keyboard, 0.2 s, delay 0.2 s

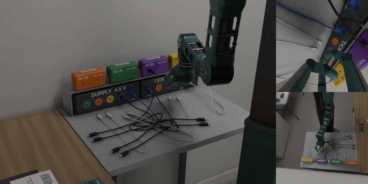R 165 655 1458, -16 76 63, -19 -65 74, 32, tips 0 30 107, 19 11 152, -19 11 153. Base. Camera 1563, 0 43 90, 100 0 0

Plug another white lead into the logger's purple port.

> d4 f5 w3 x1
